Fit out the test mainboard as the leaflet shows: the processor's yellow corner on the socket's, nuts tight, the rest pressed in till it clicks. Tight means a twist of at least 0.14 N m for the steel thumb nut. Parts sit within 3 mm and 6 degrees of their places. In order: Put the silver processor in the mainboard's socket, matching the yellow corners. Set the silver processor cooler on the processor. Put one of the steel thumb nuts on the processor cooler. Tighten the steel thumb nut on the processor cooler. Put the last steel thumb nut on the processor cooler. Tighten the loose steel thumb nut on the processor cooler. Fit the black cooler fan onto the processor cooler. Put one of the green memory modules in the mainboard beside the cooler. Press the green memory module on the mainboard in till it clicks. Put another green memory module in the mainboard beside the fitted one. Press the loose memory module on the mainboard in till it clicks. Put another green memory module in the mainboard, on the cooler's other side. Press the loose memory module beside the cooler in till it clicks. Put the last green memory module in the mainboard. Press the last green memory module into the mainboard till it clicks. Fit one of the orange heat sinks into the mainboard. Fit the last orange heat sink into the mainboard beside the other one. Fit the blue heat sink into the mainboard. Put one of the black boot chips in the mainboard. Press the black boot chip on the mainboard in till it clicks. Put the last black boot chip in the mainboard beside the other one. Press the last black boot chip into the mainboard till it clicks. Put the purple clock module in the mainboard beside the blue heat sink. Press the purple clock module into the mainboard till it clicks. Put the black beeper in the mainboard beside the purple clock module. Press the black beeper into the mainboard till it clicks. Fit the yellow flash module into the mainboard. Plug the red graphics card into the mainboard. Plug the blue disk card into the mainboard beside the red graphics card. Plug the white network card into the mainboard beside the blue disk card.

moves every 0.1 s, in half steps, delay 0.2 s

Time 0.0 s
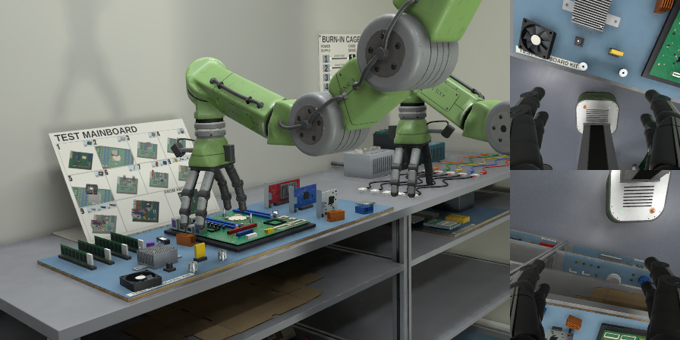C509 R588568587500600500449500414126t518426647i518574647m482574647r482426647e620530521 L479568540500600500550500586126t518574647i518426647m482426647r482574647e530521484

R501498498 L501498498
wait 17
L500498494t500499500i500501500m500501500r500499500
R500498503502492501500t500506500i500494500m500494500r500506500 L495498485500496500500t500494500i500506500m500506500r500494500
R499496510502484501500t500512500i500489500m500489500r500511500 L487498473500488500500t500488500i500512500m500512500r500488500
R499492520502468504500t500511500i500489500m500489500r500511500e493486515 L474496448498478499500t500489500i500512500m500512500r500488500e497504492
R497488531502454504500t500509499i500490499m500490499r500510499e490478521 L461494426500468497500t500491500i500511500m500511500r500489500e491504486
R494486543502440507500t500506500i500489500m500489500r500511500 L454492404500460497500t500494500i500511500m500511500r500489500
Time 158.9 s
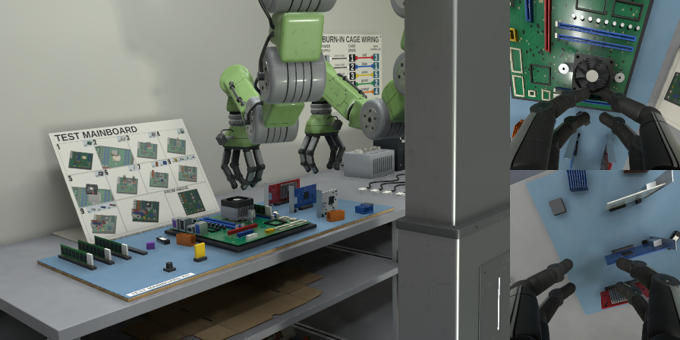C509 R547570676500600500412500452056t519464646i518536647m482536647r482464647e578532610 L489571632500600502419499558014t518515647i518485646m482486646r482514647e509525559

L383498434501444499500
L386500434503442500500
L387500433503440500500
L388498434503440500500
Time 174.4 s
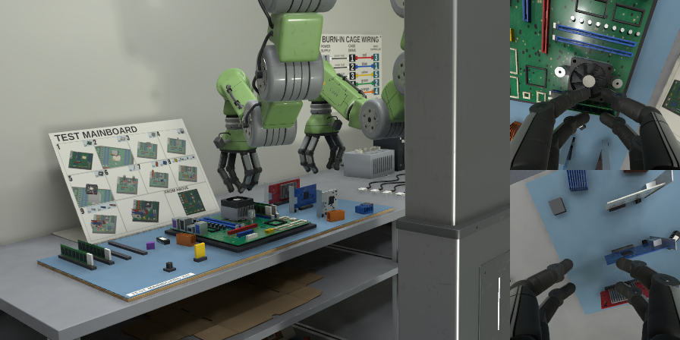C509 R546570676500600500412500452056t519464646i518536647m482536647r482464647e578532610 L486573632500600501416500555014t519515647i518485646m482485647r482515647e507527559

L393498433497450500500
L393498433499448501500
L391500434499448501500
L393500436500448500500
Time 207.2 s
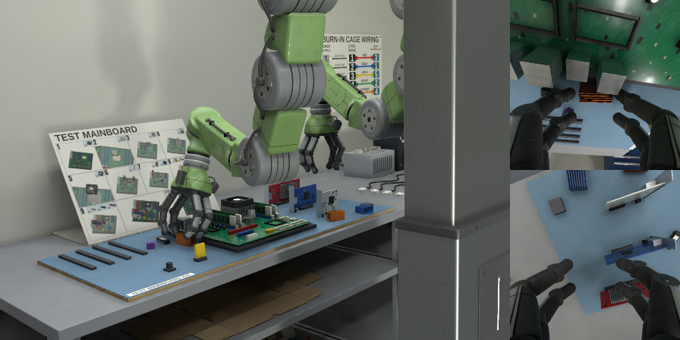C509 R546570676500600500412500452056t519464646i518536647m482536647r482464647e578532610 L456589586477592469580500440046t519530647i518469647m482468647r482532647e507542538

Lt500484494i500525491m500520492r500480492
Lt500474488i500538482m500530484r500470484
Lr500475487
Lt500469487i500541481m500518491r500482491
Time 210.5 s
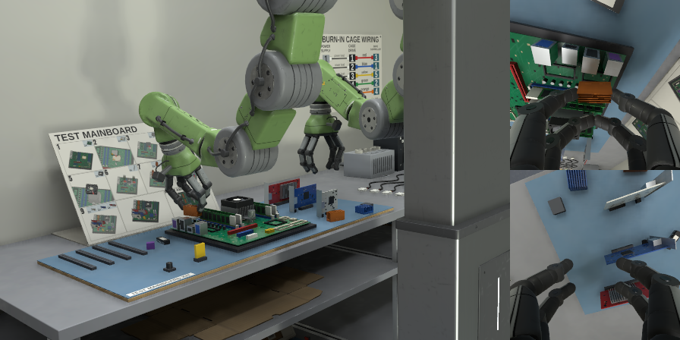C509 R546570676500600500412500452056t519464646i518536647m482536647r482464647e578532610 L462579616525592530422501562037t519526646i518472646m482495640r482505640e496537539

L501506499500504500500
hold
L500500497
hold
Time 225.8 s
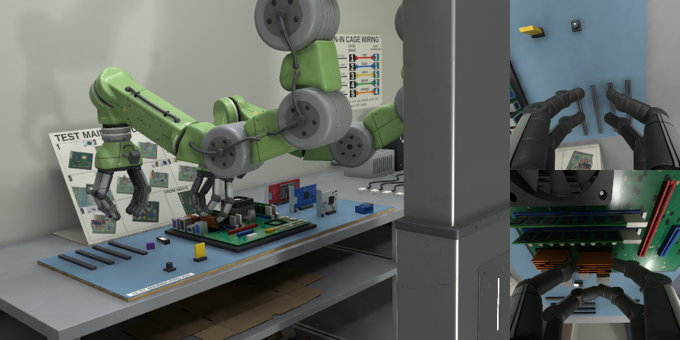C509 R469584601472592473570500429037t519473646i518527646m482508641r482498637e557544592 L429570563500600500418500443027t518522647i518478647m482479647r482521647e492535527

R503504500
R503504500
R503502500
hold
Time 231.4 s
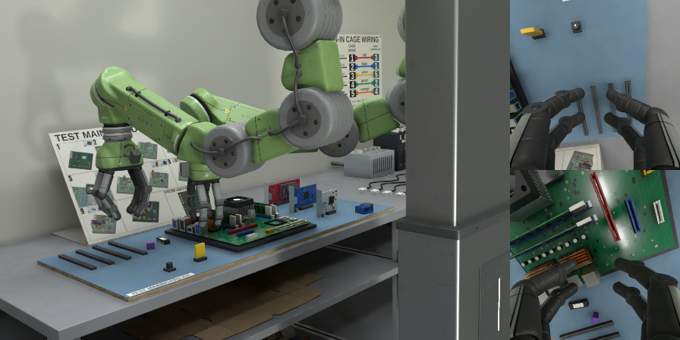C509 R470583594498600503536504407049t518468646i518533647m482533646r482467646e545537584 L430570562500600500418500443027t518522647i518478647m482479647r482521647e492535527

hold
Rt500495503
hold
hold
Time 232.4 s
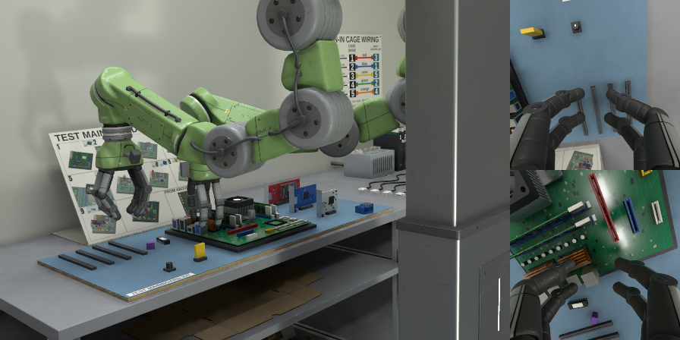C509 R470583594499600503536504407050t518467648i518533647m482533646r482467646e545537583 L430570562500600500418500443027t518522647i518478647m482479647r482521647e492535527

Rt500496500
R503496500t500499499
Rt500502498
Rt500504498
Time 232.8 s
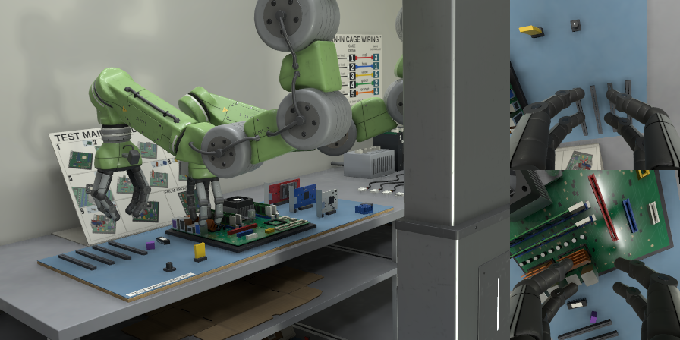C509 R469583594500600501537500407054t518463649i518533647m482533646r482467646e545536584 L429570563500600500418500443027t518522647i518478647m482479647r482521647e492535527

R503498500t500505499i500498500m500498500r500502500 Lt500502500i500497500m500497500r500503500
R503486500t500504499i500495499m500496500r500505500 Lt500508500i500492500m500491500r500509500
R506472503t500509498i500486497m500487498r500514498 Lt500511500i500489500m500489500r500511500
R522452515t500503500i500497500m500497500r500503500 L506494503m500491500r500509500
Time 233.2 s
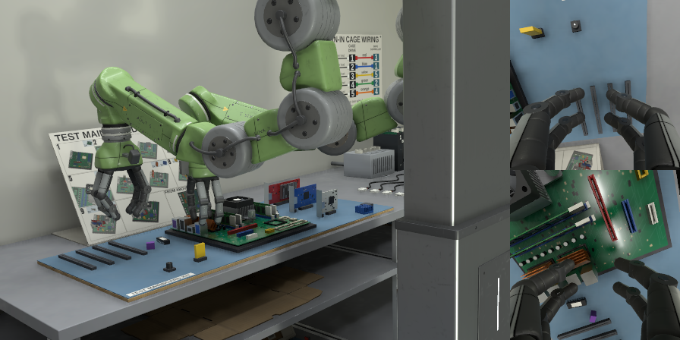C509 R470582594500600500537500407050t518467647i518533647m482532646r482467646e545536584 L430570562500600500418500443028t518522647i518478647m482478647r482522647e492535526

R542442532500498500500t500499501i500503501m500503501r500497501 L513488510500504500500
R566448555500496500500t500496501r500493501e516488510 L529488525500514500500e514484505
R588464573 L548494543500526500500
R598480583500496500500 L566498561500546500500
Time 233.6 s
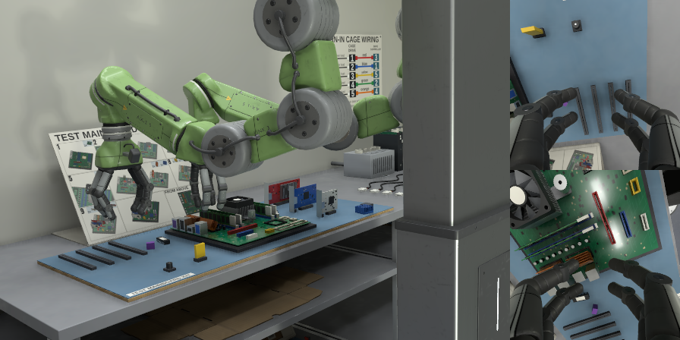C509 R473574597499600500537500407040t518471646i518527646m482527646r482474646e547532585 L430569563500600500417500444049t518533647i518468647m482468647r482532647e492534527

R602492587501494499500 L579500573501564501500
R602498587500494497500 L582500576501574501500
R601502586500494497500 L578500575501578501500
R599502584500494497500 L576500573503580500500
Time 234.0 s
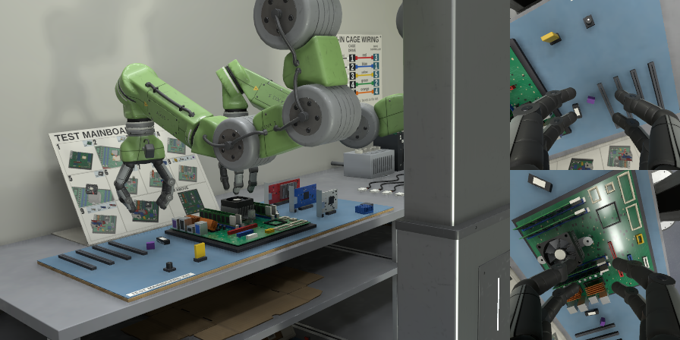C509 R491568613499600500540500409046t518469647i518531647m482531647r482469647e561533589 L442569575500600500404500472050t518533647i518467647m482467647r482533647e498533529

R599500584503492497500 L576504573501580499500
R602500584503492497500 L579508576501580499500
R602502584501494499500 L581516575503574500500
R601502586501494499500 L568526562503560500500
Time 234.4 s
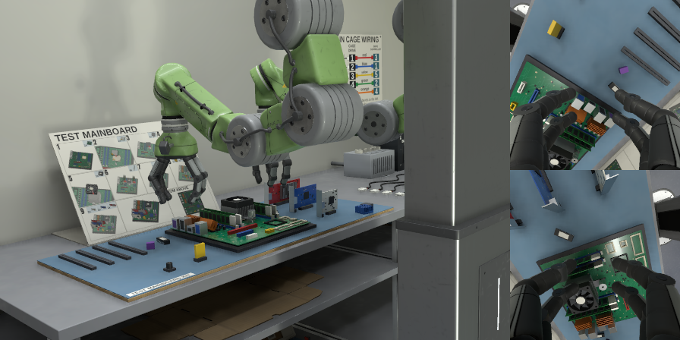C509 R512568630499600499545500410046t518469647i518531647m482531647r482469647e573532591 L458569590500600501404500528050t518533647i518467647m482467647r482533647e503532533

R601500586501494499500 L550536546501544499500
R599500584501494499500 L527536526501526499500
R601500583500494497500 L513532510504514499500
R599498584503494497500 L503522500
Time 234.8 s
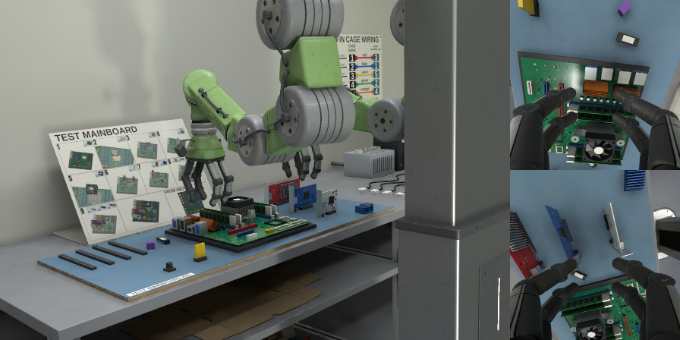C509 R532568648499600499549500413046t518469647i518531647m482531647r482469647e580531593 L472574604500600501426500567050t518533647i518467647m482467647r482533647e506533538

R599500581503496497500 L500514497
R591500576501496499500 L500504497500500500500
R579500565
R558502547
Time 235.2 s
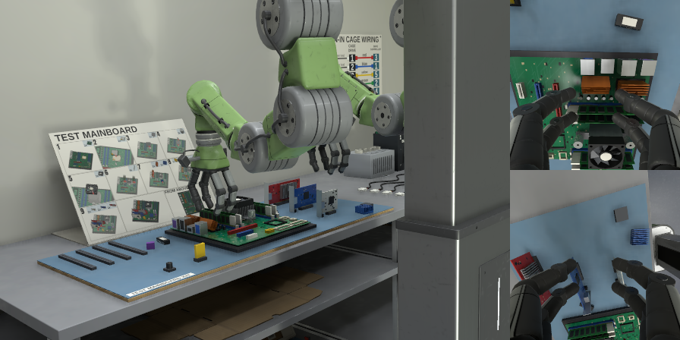C509 R552569665499600499552500414046t518469647i518531647m482531647r482469647e583528599 L473580606501600502430499572050t518533647i518467647m482467647r482533647e507536538

R539504529
R519504512
R504506501
hold
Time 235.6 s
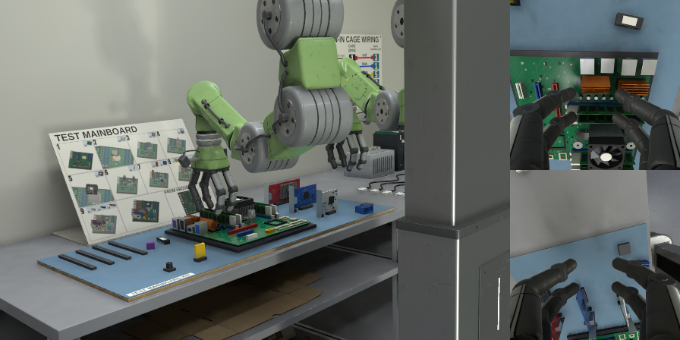C509 R564569676499600499553499415046t518469647i518531647m482531647r482469647e585527605 L474580606501600502430500572050t518533647i518467647m482467647r482533647e507536538

R500500497
hold
hold
hold
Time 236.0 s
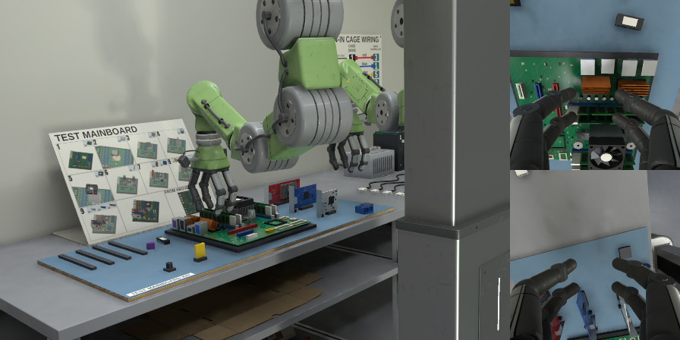C509 R565570677500600499553499415046t518469647i518531647m482531647r482469647e585528605 L474580605501600502430500572050t518533647i518467647m482467647r482533647e507536538

hold
R498498496 L498500496
R497498494
L498500496
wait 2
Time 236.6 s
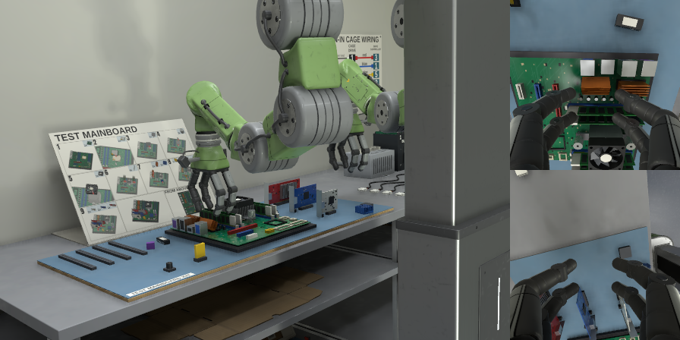C509 R565570676500600499553500415046t518469647i518531647m482531647r482469647e585528605 L473580605501600502430500572050t518533647i518467647m482467647r482533647e507536538

hold
L500510497
L500520497500500497500
L500524497
L500522497
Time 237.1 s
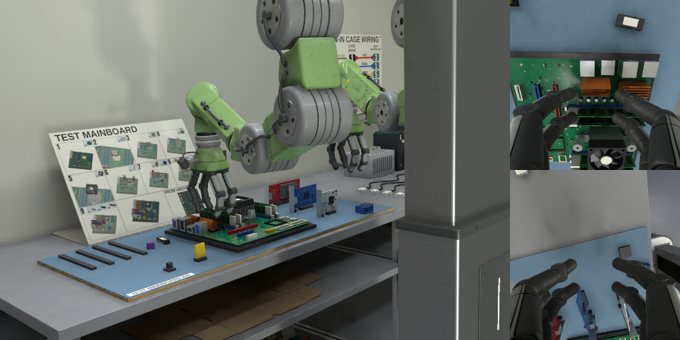C509 R565570676500600499553500415046t518469647i518531647m482531647r482469647e585528605 L473581605502600502430500572050t518533647i518467647m482467647r482533647e507537538

L500514497
L500508497
hold
Lt501500500
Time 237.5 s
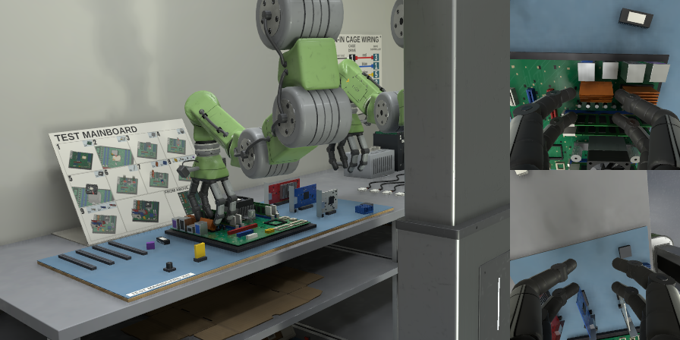C509 R565570676500600499553500415046t518469647i518531647m482531647r482469647e585528605 L473585605503600501430501572050t518533647i518467647m482467647r482533647e507539537

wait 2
Lt500495500i500506500m500506500r500494500
Lt500489500i500512500m500511500r500489500
Lt500488500i500512500m500512500r500488500
Lt500494498i500510497m500509497r500491497
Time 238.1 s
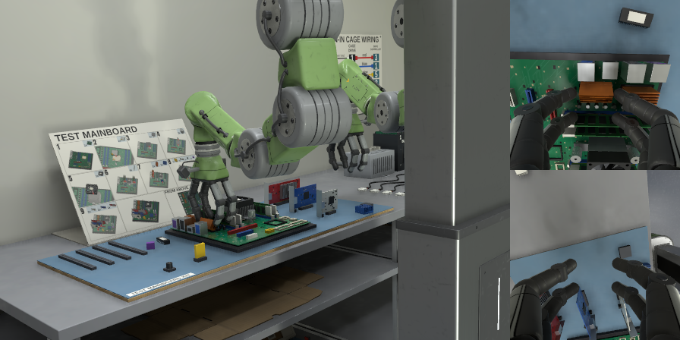C509 R565570676500600499553500415046t518469647i518531647m482531647r482469647e585528605 L473586605502600502430501572044t519530647i518470647m482470647r482530647e507539537

Lt500484494i500525491m500520492r500480492
Lt500474489i500538482m500530485r500470485
Lt500473488i500537482
Lt500469487i500541480m500518491r500482491
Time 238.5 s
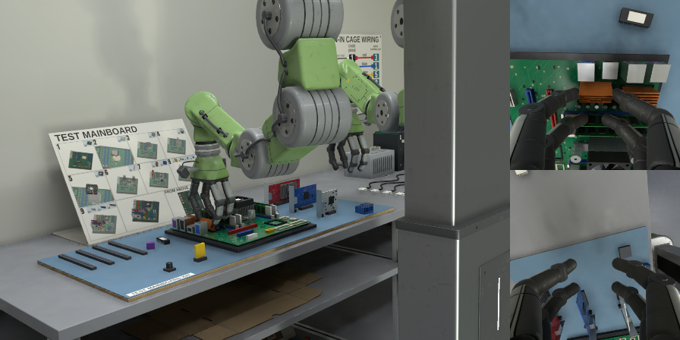C509 R565570676500600499553500415046t518469647i518531647m482531647r482469647e585528605 L473586605502600502430501572038t519527647i518473647m482488642r482512642e507539537

Lm500516493
Lr500484492
Lm500516492
L501496499
L500494497503500497500
L500492497507500493500
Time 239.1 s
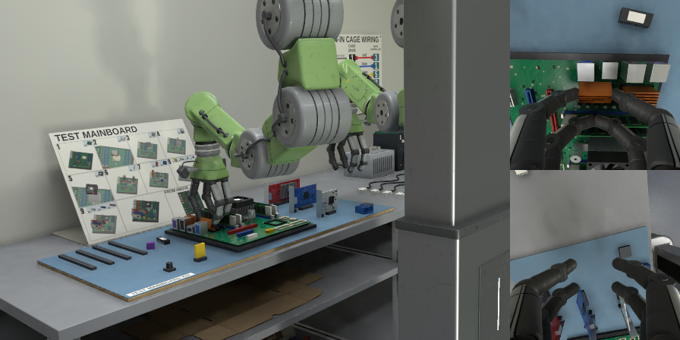C509 R565570676500600499553500415046t518469647i518531647m482531647r482469647e585528605 L473586605502600502430501572037t519526646i518473646m482495640r482505640e507539537

L498492496512500487500
L497492494518500481500
L496494493522500477500
L494494492525500474500
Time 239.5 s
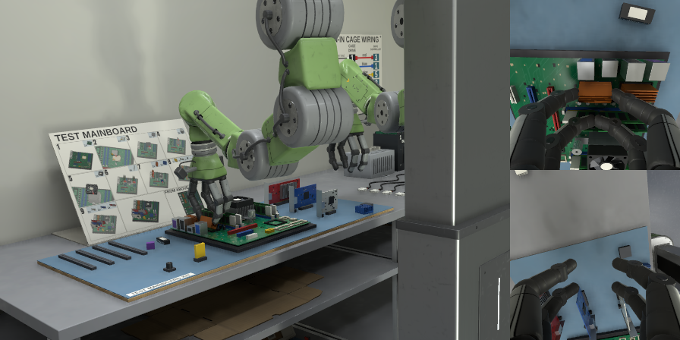C509 R565570676500600499553500415046t518469647i518531647m482531647r482469647e585528605 L473584605509599508431501572037t519526646i518473646m482495640r482505640e506539536

L494494492526500473500
L496496493525500474500
L494496494524498478500
L497498494518500484500
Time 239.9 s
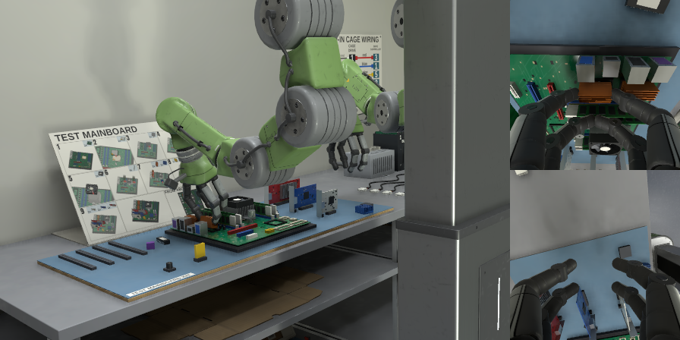C509 R565570676500600499553500415046t518469647i518531647m482531647r482469647e585528605 L473583605527593525431501572037t519526646i518473646m482495640r482505640e504542532

L498498496510500490500
L500498497504500496500
hold
hold
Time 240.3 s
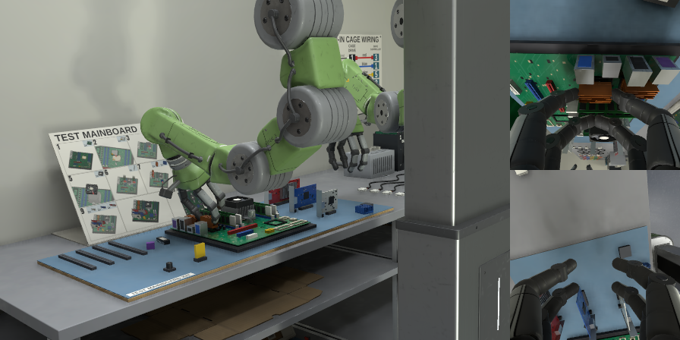C509 R565570676500600499553500415046t518469647i518531647m482531647r482469647e585528605 L472583604536587534431500572037t519526646i518473646m482495640r482505640e503544529

hold
L500502497
L500504497501498501500
L501506499
L501508499
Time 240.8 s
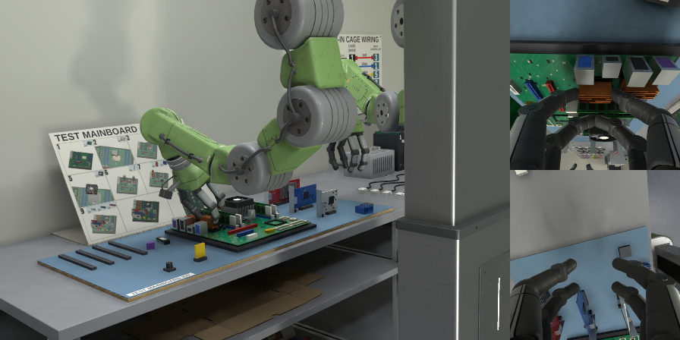C509 R565570676500600499553500415046t518469647i518531647m482531647r482469647e585528605 L472583604536587535430500572037t519526646i518473646m482495640r482505640e503544529

L501506499
L500504497
hold
hold
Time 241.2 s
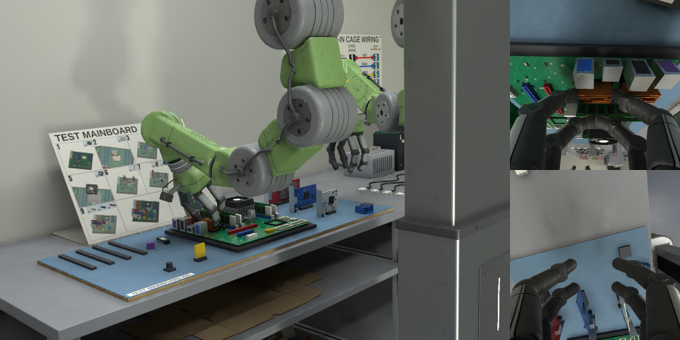C509 R565570676500600499553500415046t518469647i518531647m482531647r482469647e585528605 L472585605535587535430499571037t519526646i518473646m482495640r482505640e503545528

hold
L501506499
L504510498
L504514498
R501500499500498500500 L507520498
R500500500 L507524498
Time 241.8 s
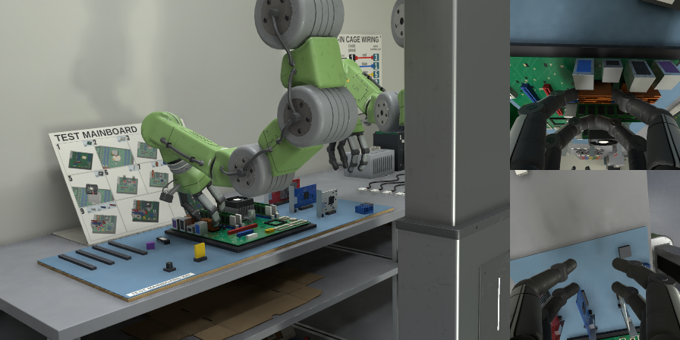C509 R565570676500600499553500415046t518469647i518531647m482531647r482469647e585528605 L472585604535587536430499571037t519526646i518473646m482495640r482505640e503545528

L507526498
hold
L508526497
hold
